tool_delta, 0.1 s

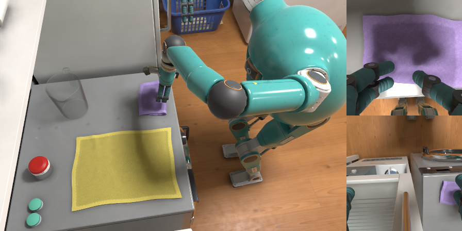R 36 625 915, 0 100 0, 14 0 -99, 126, tips 0 -75 146, 12 74 147, -12 74 147. L -53 828 662, -22 97 -3, -4 2 100, 23, tips 0 19 144, 12 -21 146, -12 -21 146. Camera 1725, -1 83 56, 100 1 0

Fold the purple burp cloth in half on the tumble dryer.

L499501500501499488488t500491497i500508498m500507499
